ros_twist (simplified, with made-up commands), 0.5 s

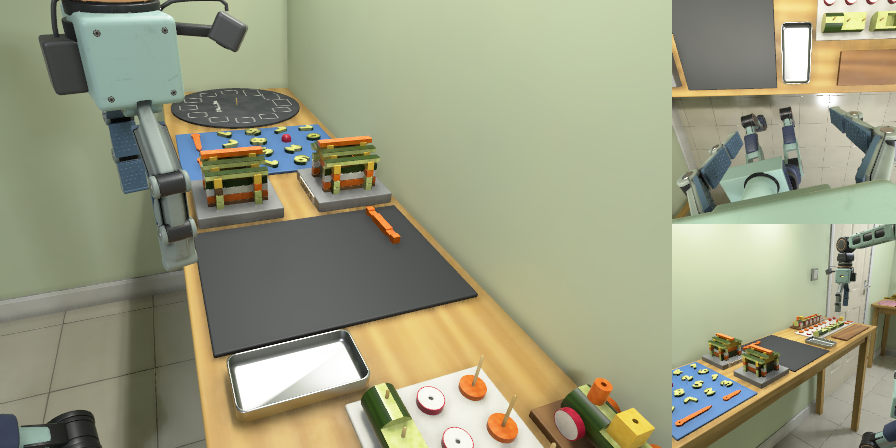R 364 -187 222, 0 0 -100, 0 -100 0, 138. Base. Camera 298 -568 448, 50 69 -53, 83 -56 5

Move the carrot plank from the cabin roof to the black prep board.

twist: {linear: {x: 0.000, y: 0.000, z: 0.000}, angular: {x: 0.00, y: 0.00, z: 0.00}}
gripper: {position: 0.138}
cmd_vel: {linear: {x: 0.106, y: 0.130}, angular: {z: -0.234}}
